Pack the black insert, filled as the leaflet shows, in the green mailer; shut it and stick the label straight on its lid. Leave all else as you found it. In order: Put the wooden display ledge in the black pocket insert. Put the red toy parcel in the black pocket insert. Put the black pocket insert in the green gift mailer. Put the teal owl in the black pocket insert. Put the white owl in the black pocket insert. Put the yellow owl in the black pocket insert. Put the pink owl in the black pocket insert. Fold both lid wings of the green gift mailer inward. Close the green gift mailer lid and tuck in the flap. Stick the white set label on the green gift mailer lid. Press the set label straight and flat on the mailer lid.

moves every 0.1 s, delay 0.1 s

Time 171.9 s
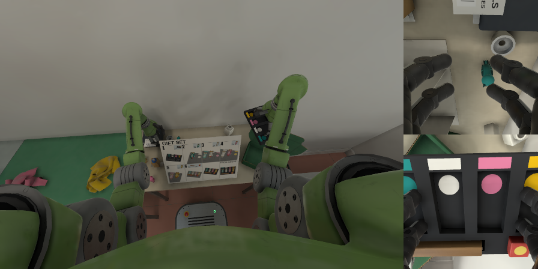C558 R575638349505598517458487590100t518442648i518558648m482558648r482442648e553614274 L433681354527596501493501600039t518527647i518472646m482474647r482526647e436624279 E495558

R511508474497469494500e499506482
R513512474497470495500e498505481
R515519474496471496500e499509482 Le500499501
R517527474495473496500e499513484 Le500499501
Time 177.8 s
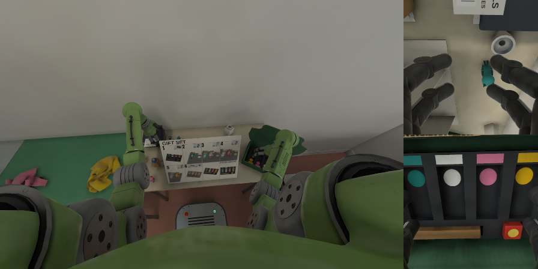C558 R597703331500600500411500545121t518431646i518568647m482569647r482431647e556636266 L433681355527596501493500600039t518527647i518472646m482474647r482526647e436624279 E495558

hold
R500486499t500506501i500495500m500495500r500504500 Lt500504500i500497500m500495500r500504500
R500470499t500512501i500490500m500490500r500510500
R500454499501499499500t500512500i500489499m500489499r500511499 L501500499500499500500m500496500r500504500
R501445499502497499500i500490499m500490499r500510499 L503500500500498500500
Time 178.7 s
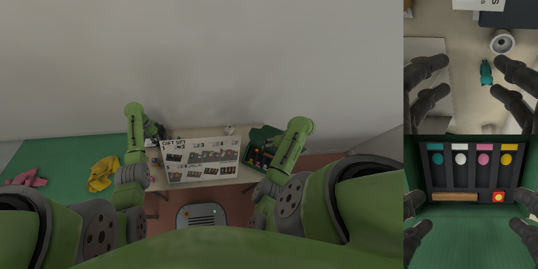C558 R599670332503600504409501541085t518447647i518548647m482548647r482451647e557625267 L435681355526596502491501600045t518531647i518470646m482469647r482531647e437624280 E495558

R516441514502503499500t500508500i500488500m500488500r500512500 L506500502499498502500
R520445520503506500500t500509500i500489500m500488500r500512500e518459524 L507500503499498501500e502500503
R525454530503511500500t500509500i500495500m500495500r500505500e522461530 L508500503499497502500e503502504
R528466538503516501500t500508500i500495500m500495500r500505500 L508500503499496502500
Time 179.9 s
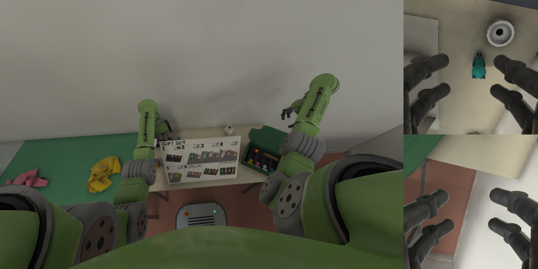C558 R620657369502600506476495597044t518469647i518530646m482530646r482470646e577602301 L444683360518598499477506597045t518531647i518470646m482469647r482531647e442624284 E495558

R493522512499535502500e502501514 L505500502499498501500
R492517511499535503500e501499514 L505500502499498501500
R490513510500535502500e500498511 L508500503499497502500
R489509508501535501500e497497507 L510499504499496503500
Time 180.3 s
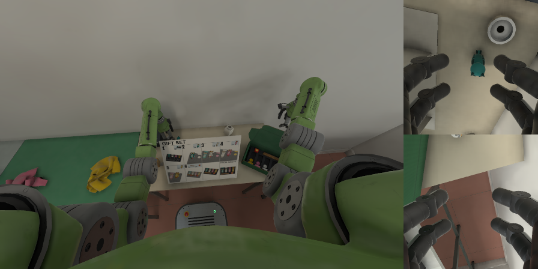C558 R617665375500600503526497596045t518469647i518530646m482531646r482469646e578599306 L446683361516599497474507596045t518531647i518470646m482469647r482531647e443622285 E495558

R487510503501535501500e494502503 L512501504498495503500
R484512500501534501500 L512501505498494503500
R482515499501534501500 L512501505498494503500
R480516499501535501500e490514497 L512500505498495503500e504495507
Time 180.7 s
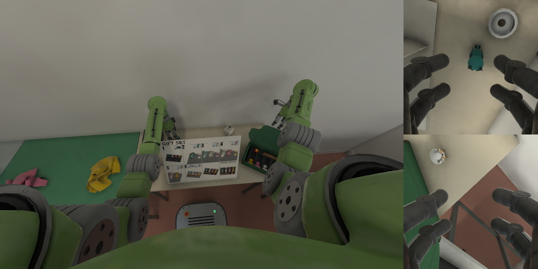C558 R612670377501600503569497572045t518469647i518530646m482531646r482469646e575601306 L452684364512599496466508594045t518531647i518470646m482469647r482531647e446621289 E495558

R480515499501535501500e489516496 L512501505498496503500e508490512
R480516499501534502500 L512500505498496503500e507490512
R480516499501535502500 L511499505498495503500
R480517498501535501500 L510501503498495503500
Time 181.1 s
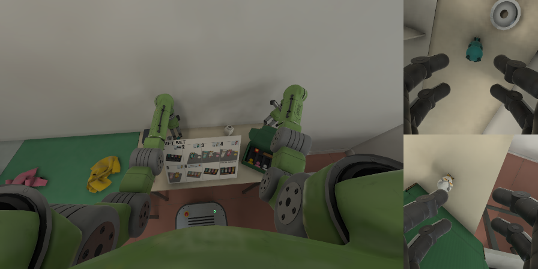C558 R604677377500600504596498529045t518469647i518530646m482531646r482469646e571606304 L457684366508599493460510591046t518531647i518470646m482469647r482531647e449617293 E495558

R480515498501535501500 L509500504499496502500
R481515498501532501500 L509500503499496502500
R487509499501520501500 L505500502
R494503499500508500500
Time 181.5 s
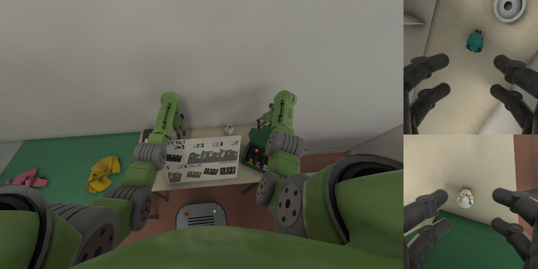C558 R596684377501600505599500483045t518469647i518530646m482531646r482469646e567608302 L461685368505599491454511588046t518531647i518470646m482469647r482531647e452615297 E495558

R499499499 L500499499
hold
hold
L499499498
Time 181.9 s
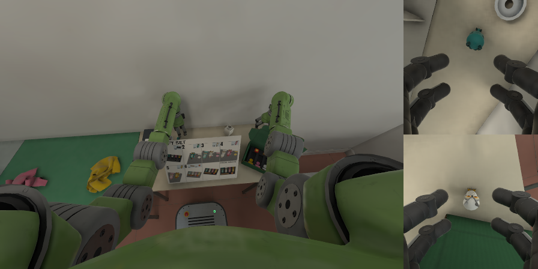C558 R596684377501600505598500480045t518469647i518530646m482531646r482469646e567608302 L461684368505599491454510588046t518531647i518470646m482469647r482531647e452615297 E495558

R499498498
R498498498
hold
hold
hold
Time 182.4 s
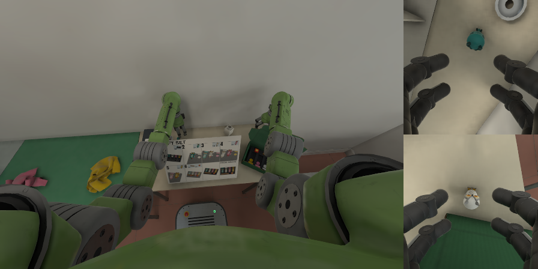C558 R596684377501600505598500480045t518469647i518530646m482531646r482469646e567608302 L461684368505599491454510588046t518531647i518470646m482469647r482531647e452615297 E495558

R500513498500502500500 L499513499500499500500
R500526498500503500500 L500527500500498500500
R500531497500503500500 L500532499500498500500
R499526499501502500500 L500526500
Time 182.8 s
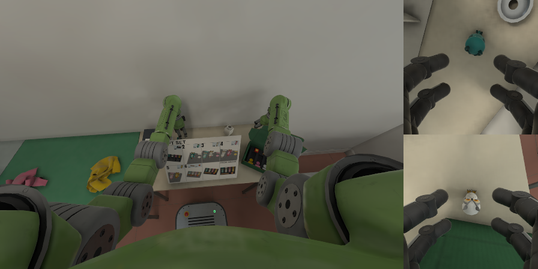C558 R596693376501600504597500477045t518469647i518530646m482531646r482469646e567610304 L461693368505599490452511587046t518531647i518470646m482469647r482531647e452616299 E495558

R499523498 L499523498501499500500
R499518499 L499519497
R499510498 L499511497
R499503498 L499503498
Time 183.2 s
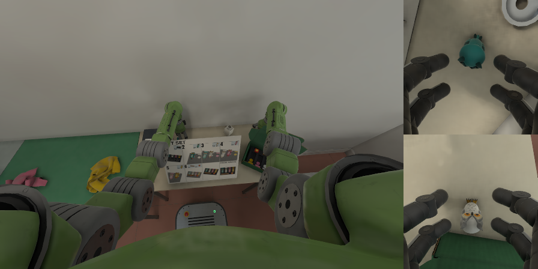C558 R596701376501600505597500476045t518469647i518530646m482531646r482469646e568612305 L461701368505599491451511587046t518531647i518470646m482469647r482531647e452618299 E495558

hold
L499499498500500500500
R499498499
hold
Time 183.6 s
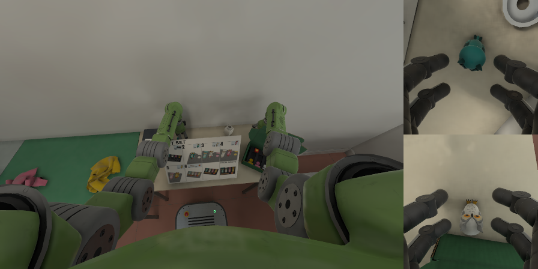C558 R596701376501600505597500476045t518469647i518530646m482531646r482469646e568612305 L461701368505599491451510587046t518531647i518470646m482469647r482531647e452618299 E495558

hold
hold
hold
L498499498
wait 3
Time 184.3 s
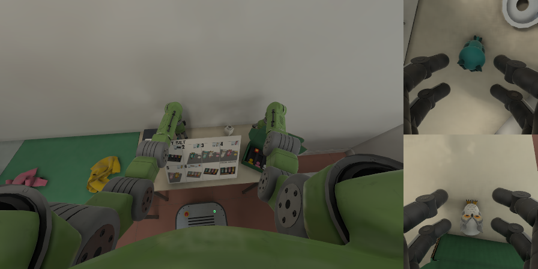C558 R596701376501600505597500476045t518469647i518530646m482531646r482469646e568612305 L461702368505599491451510587046t518531647i518470646m482469647r482531647e452618299 E495558

Rt500506500i500495500m500495500r500505500 Lt500494500i500505500m500506500r500494500
Rt500511500i500489500m500489500r500511500 Lt500489500i500511500m500511500r500489500
Rt500512500i500488500m500488500r500511500 Lt500488500i500511500m500512500r500488500
Rt500505500i500494500m500493500r500510500 Lt500497499i500504499m500505499r500495499
Rt500504500i500495500m500495500r500504500 Lt500485495i500521493m500522492r500479492
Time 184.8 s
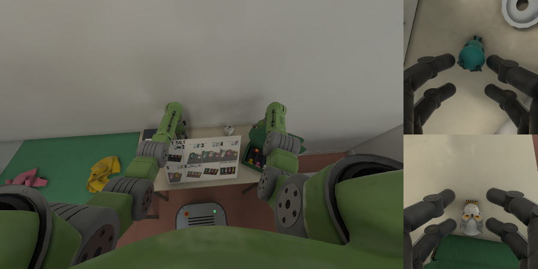C558 R596701376501600505597500476024t518480647i518521647m482521647r482479646e568612305 L461701368505599491451510587026t518520647i518479646m482479647r482521647e452618299 E495558

Rt500503499i500496499m500496499r500504499 Lt500473487i500537480m500537480r500463480
Rt500513495i500483493m500482493r500517493 Lt500465480i500546470m500544470r500456470
Rt500521490i500471486m500469485r500529486 Lt500468481i500544471m500530479r500470479
Rt500519490i500473485m500468483r500531484 Lt500470484i500542475m500527483r500473483
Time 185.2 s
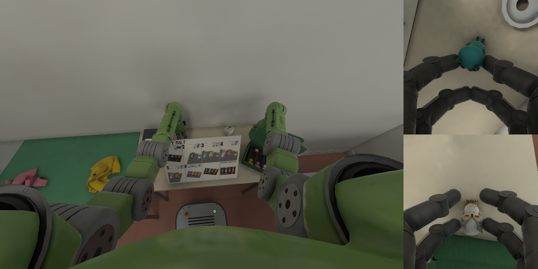C558 R596701376501600505597500476005t518489644i518510643m482519646r482481646e568612305 L461701368505599491451510587019t518516645i518482645m482495640r482505640e452618299 E495558

Rt500491505i500512506m500499501r500502501 Lt500473486i500540477m500525485r500476485
Rt500490505m500499501 Lt500474487i500539478m500524486r500477486
Rt500490504r500503501 Lt500476489i500538480m500522487r500478488
Rm500497500 Lt500477490i500536481m500521488r500479489
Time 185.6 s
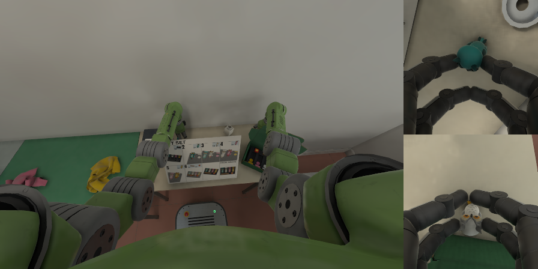C558 R596701376501600505597500476012t518485646i518513646m482520647r482480647e568612305 L461701368505599491451510587019t518516645i518481645m482495641r482505641e452618299 E495558

R499493498t500499500r500505499 L499493499t500479491i500535483m500519490r500481490
R499481499m500495499r500505499 L499481499t500480491i500532484m500517491r500483491
R499469501501499502500 L500469498502497499500t500482493i500529487m500514493r500486493
R499460503503497507500m500494499r500506498e506490497 L501463496504493498500t500485494i500525489m500511495r500490495e499500493
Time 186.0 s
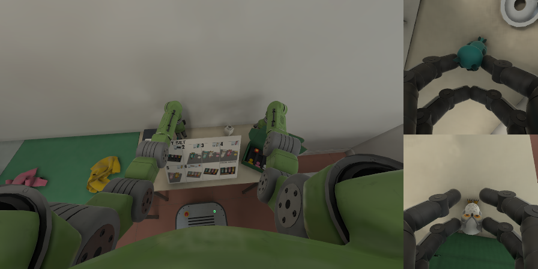C558 R596696376501600505597500476018t518483647i518517647m482520648r482481648e567611303 L461696368505600491451510587019t518516645i518481646m482495642r482505642e451618296 E495558

R495454506506495511500 L504459495506488497500t500487495i500523490m500508496r500492496
R489449512508493513500m500493498r500507498e507490499 L509455495508484496500t500488496i500520493m500506498r500495498e499501489
R478449512510492511500r500507498 L513455494509482496500t500490497i500517494m500503499r500497499
R466452508510492508500m500492497 L514456495509482496500t500491497i500516494m500502499r500498499
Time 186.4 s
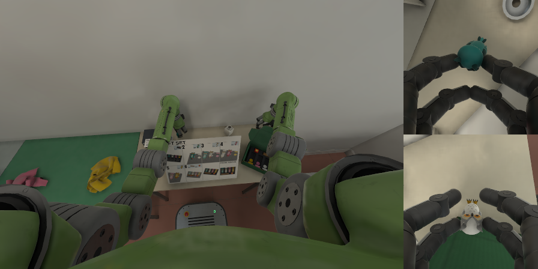C558 R593678381486598514597516484018t518483647i518517647m482520648r482481648e569608301 L464680368510600503436504577020t518517646i518481646m482494642r482506642e451620287 E495558

R454459500509493505500r500508497 L513459494508483496500t500492497i500513495m500500499r500501500
R448465492509494501500m500492497 L512461495508484495500t500494498i500510497m500497501r500503501
R444471485508494499500m500491497 L512464495507485496500t500496499i500508498m500496502r500505502
R443475480507494497500r500509497 L512467495506486496500t500495498i500509497r500503501
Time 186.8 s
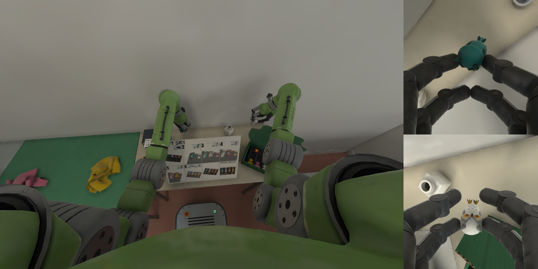C558 R574662380480595526598521496018t518483647i518517647m482519647r482481647e559610289 L470663366513598518420499559021t518518647i518481646m482492643r482508643e452619279 E495558

R444478478507494496500 L512468495506486496500t500494498i500510496m500499500r500501500
R445480476506494494500m500490497e475511465 L512468496506487496500
R445479476506494493500m500490496r500510496e478515470 L512468496507487497500m500501499r500499500e504492490
R445478476505494491500 L512469496507487497500t500492497i500513496m500503499r500497499e504492491
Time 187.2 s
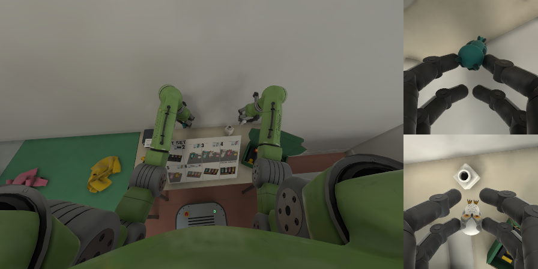C558 R552652372485593534599513506018t518483647i518517647m482519647r482481647e549614275 L475649365513595530409499542021t518518647i518481646m482490644r482510643e454616275 E495558

R449477479504495491500m500489496 L511470496506488497500t500490496i500515494m500505498r500495498
R456478483504496491500r500511496 L509474496505490497500
R469483489503497493500m500489496 L506481497504493497500t500490497m500504499r500496499
R485492495m500488496r500512496 L503491499502496499500i500515495m500502499r500497499
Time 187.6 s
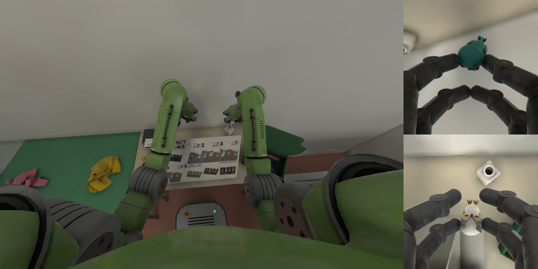C558 R533643364495591540599499513018t518483647i518517647m482519647r482481647e543614267 L480637365511591540404500527020t518518646i518481646m482493642r482507642e456614272 E495558

hold
L501500500500500500500t500491497i500513496m500501500r500499500
Rm500487496r500513496 Lt500494498i500510497m500498501r500502501
R500499498500499500500 L500499498t500495499i500508498m500496502r500504502
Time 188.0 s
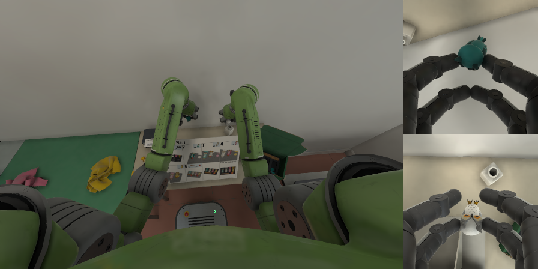C558 R531642364496591540599498514018t518483647i518517647m482519647r482481647e543614267 L480636365510591541403500525021t518518647i518481646m482493643r482507643e456614272 E495558

Lt500496499i500507498m500495502r500505502
Rr500514496 Lt500497499i500505499m500495502r500506502
Rm500486496 Lm500495502
Rr500515495 Lt500497499i500504499r500504501
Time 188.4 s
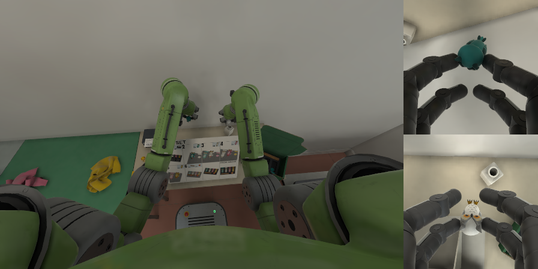C558 R531642364496591540599498514018t518483647i518517647m482519647r482481647e543614267 L480636365511591541403500525022t518518647i518481647m482488645r482512645e456614272 E495558

Lm500497501 B500500499
Rm500485495 Lm500499500 B500497492
Li500507498m500501499r500499500 B499492479
Rr500516494 Lt500496498i500508497m500503498r500497499 B497487465
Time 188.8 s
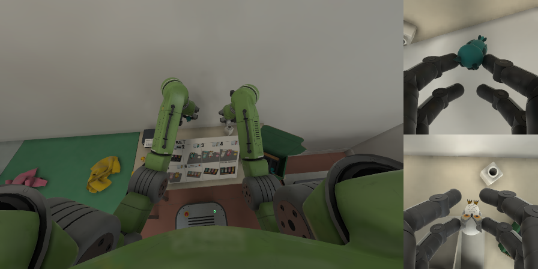C558 R532642363496591540599498514018t518483647i518517647m482519647r482481647e545614267 L480636365511591541403500525022t518518647i518480647m482485646r482515646e458614273 E495558

Rm500485494 Lt500495498i500509497m500504499r500496499 B496482452
Rm500484494 Lt500494498i500509497m500503499 B495478441
Rr500517494 Lt500491497i500513495m500506498r500494497 B494474432
Lt500490497i500515495m500507497r500493497 B493473427
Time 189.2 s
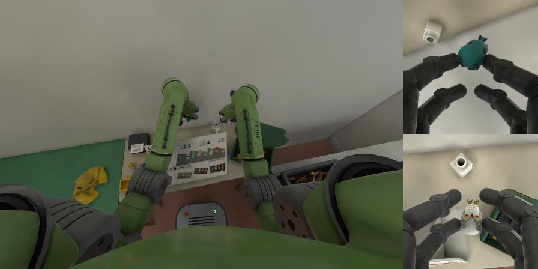C558 R532642363496591540599498514018t518483647i518517647m482518647r482481647e546614266 L481636364511591541403500525021t518518647i518481647m482489645r482512645e459614273 E495558

Rm500484494 Lt500491497i500514495m500505498r500495498 B493472423
Rr500517493 Lt500492498i500512496m500501500r500499500 B493472422
Rr500518493 Lt500494498i500510497m500498501r500502501 B494472424
Rm500483493 Lt500495499i500508498m500496502r500504502 B494474429
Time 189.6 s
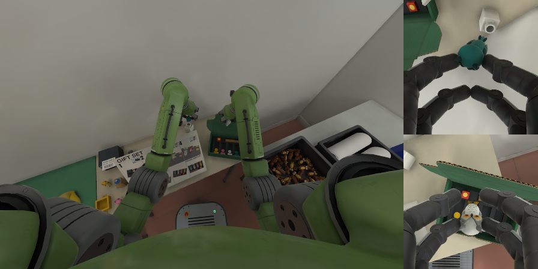C558 R531642363496591540599498514018t518483647i518517647m482518647r482481647e545614266 L480636364510591541403500525021t518518647i518481646m482493643r482507643e458614273 E495558

Rr500518493 Lt500496499i500506498m500495502r500505502 B495476437
Lt500497499i500505499m500495502r500505502 B495480447
Rm500482493r500519493 Li500504499m500495501r500504501 B497485459
Lt500497499r500504501 B498490472
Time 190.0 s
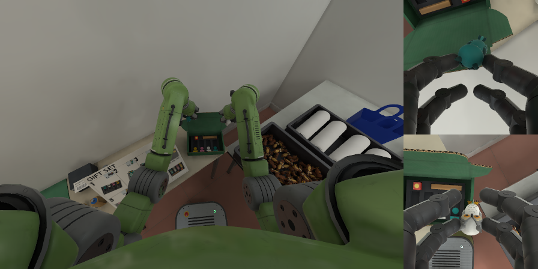C558 R531642363496591540599498514018t518483647i518517647m482518647r482481647e543614266 L480636364510591541403500525022t518518647i518481647m482488645r482512645e456614272 E495558

Rr500519492 Lt500498499i500503499m500497501 B499495487
Li500504498m500499500
Rr500520492 Lt500496499i500507498m500502500r500498500
Rm500481492 Lt500493498i500510497m500506498r500494498
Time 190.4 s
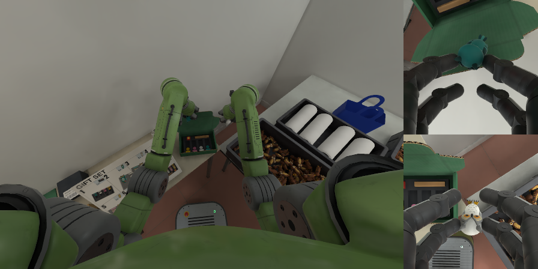C558 R531642364496591540599498515018t518483647i518517647m482518647r482482647e542614268 L480636365510591541403500525022t518519647i518481647m482485646r482515646e455614272 E495558

Lt500489496i500515495m500510496r500490496
Lt500491497i500512496m500507498r500493498
Rr500521492 Lt500494498i500509497m500501500r500499500
Lt500496499i500507498m500496502r500504502
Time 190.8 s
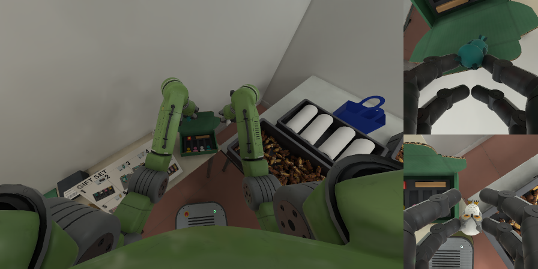C558 R531642363496591540599498514018t518483647i518517647m482518647r482482647e543614267 L480636365511591541403500525020t518518647i518481647m482493643r482507643e456614272 E495558

Rm500480492r500521491 Li500506498m500495502r500505502
Lt500497499i500505499m500495502r500505502
Li500504499m500496501r500504501
Rr500522491 Lt500497499r500503501
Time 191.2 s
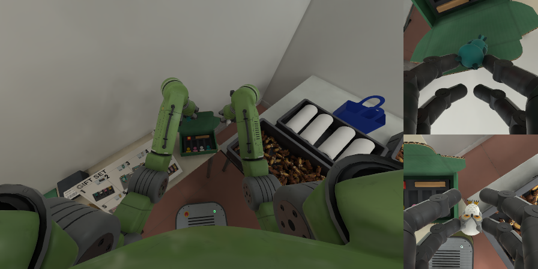C558 R531642363496591540599498514018t518483647i518517647m482518647r482482647e543614267 L480636365511591541403500525022t518518647i518481647m482488645r482512645e456614272 E495558

Li500504499m500497500r500503500
Rm500479491 L503505498501499499500t500498499i500503499
L509519498502497497500
L516534497503495494500t500497499i500505498m500501500r500499500
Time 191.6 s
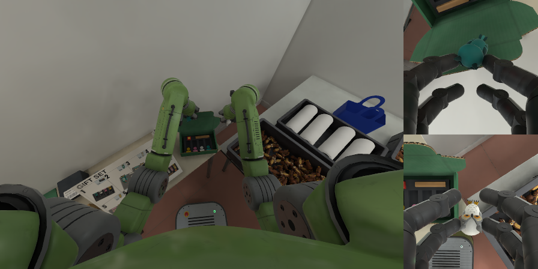C558 R531642363496591540599498514018t518483647i518517647m482518647r482482647e543614267 L481638365511590542403501524022t518519647i518481647m482485646r482515646e456616271 E495558

L523545497505493492500t500493497i500510496m500506498r500494498
Rm500478491r500523490 L526550497506491492500t500490496i500515494m500511496r500489496
L527553496506491491500t500489496i500516494m500511496r500489496
L526553496506491491500
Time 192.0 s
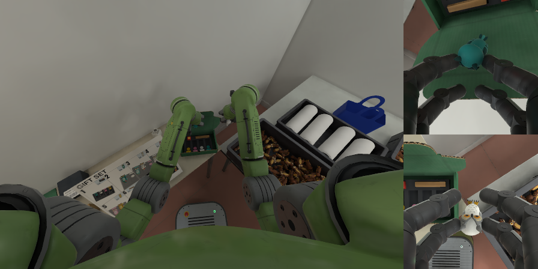C558 R531642363496591540599498514018t518483647i518517647m482518647r482482647e543614267 L491657364515586548401510513020t518518646i518482646m482492643r482509643e456626263 E495558

L525553497506491491500t500491497i500514495m500502499r500498499
Rr500524490 L524552497506492491500t500493498i500511497m500499501r500501501
Rm500477490 L520550497505492491500t500494499i500508498m500496502r500504502
L514543497504493492500t500495499i500507498m500495502r500505502
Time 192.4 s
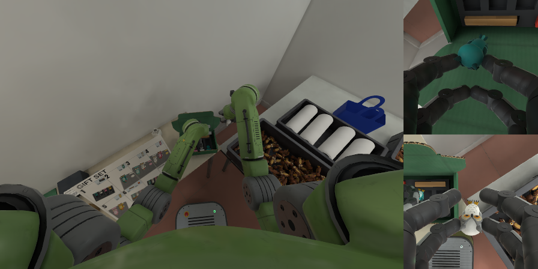C558 R531642364496591540599498514018t518483647i518517647m482518647r482482647e543614267 L501679364519580556402521502020t518518647i518482646m482493643r482507643e456633259 E495558

L507533498503496495500t500496499i500506498m500495502r500505502
L502522498502499497500t500497498i500505498m500495501r500505501
Rr500525489 Lt500497499i500504499m500496501r500504501
Rm500476490 L499502499t500497499
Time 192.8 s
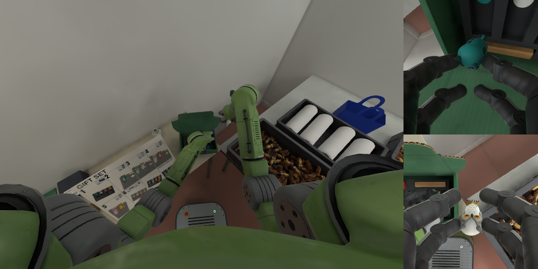C558 R531642364496591540599498514018t518483647i518517647m482518647r482482647e543614267 L504691364521577560404527498021t518518647i518481647m482487645r482513645e456636257 E495558

Lt500496499i500506498m500501500r500499500
Lt500492497i500511496m500506498r500494498
hold
Lt500493498i500510497
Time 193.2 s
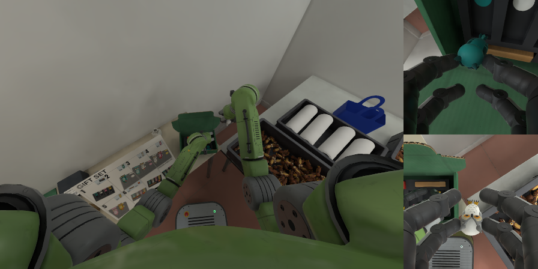C558 R531642364496591540599498514018t518483647i518517647m482518647r482482647e543614267 L504691364521577560404528498021t518518647i518481646m482489645r482511645e456636257 E495558

Rm500475489r500526489 L500500499t500494498i500509497m500501500r500499500
Lt500495499i500508498m500498501r500502501
Lt500496499i500506498m500496501r500504501
Rr500526488 Lt500497499i500505498m500496501r500504501
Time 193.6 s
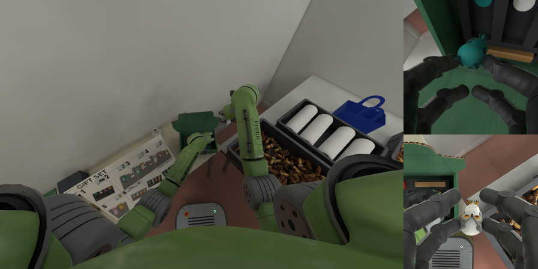C558 R531642364496591540599498514018t518483647i518517647m482518647r482482647e543614267 L504692364521577560404528498021t518518647i518481647m482490644r482510644e456636257 E495558

Li500505499m500496501r500504501
Rm500474489 Lt500497499i500504499m500497501r500503501
Rr500527488 L501501500503507499500t500496498i500506498m500500501r500500501
L502504500505515499500t500494498i500509497m500503499r500497499
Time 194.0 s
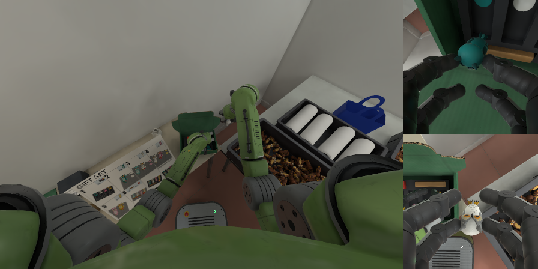C558 R531642364496591540599498514018t518483647i518517647m482518647r482482647e543614267 L504691364522577560404528499022t518518647i518481647m482486645r482514645e456636257 E495558

L501508500504513499500m500504499r500496499
Rm500474488 L500510499502506499500t500494498i500510497m500504498r500496498
L500511496i500509497m500502499r500498499
Rm500473488 L500510493t500495499i500508498m500499500r500501500
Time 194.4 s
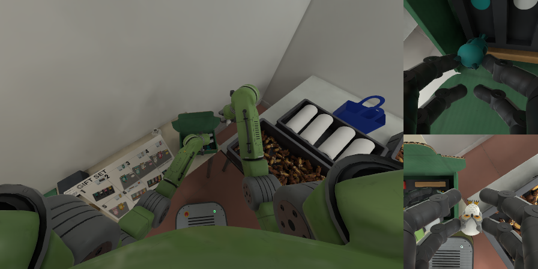C558 R531642364496591540599498514018t518483647i518517647m482518647r482482647e543614267 L505695364531574560405529514021t518518647i518481646m482490644r482510644e455637257 E495558

Rr500528487 L500508489i500507498
L500506487
L501507486t500496499i500506498m500498501r500502501
L501506488t500497499i500505499m500497501r500503501
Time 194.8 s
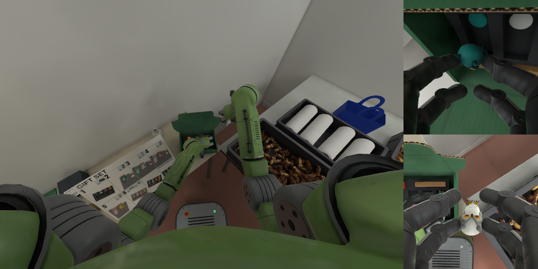C558 R531642364496591540599498514018t518483647i518517647m482518647r482482647e543614268 L505699360531574560405529514016t518516646i518484646m482489644r482511644e453638253 E495558

Rm500472488 L501502492t500503500i500497501m500495502r500505502
L501496497
Rm500472487 L500496504i500497501
Rr500529487 L499499509
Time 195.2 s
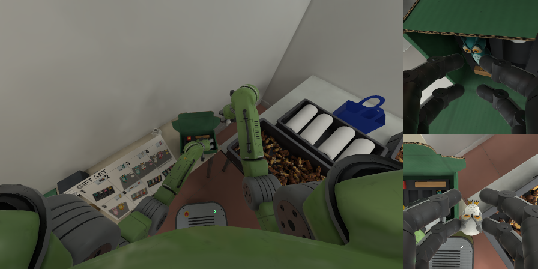C558 R531642364496591540599498514018t518483647i518517647m482518647r482482647e543614268 L506699358531574560405529514017t518517646i518484646m482484646r482516646e453638252 E495558

L499503509m500499500
L499507506r500501500
Rr500529486 L500510500
Rm500471487 L502510495
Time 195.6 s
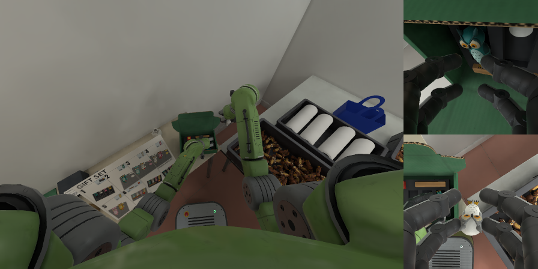C558 R531642364496591540599498514018t518483647i518517647m482518647r482482647e543614267 L505701361531574560405529514018t518517646i518483646m482483646r482517646e454638255 E495558

L502506494
hold
Rm500471486r500530486
hold
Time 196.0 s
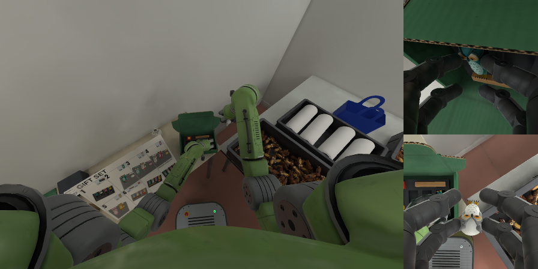C558 R531642364496591540599498514018t518483647i518517647m482518647r482482647e543614268 L506703360531574560405529514018t518517646i518483646m482483646r482517646e454639255 E495558

Lt500503500i500497500m500497500r500503500
Lt500508500i500490500m500491500r500509500
Rm500470486 Lt500509500i500488500m500491500r500509500
Rr500530485 Li500492500
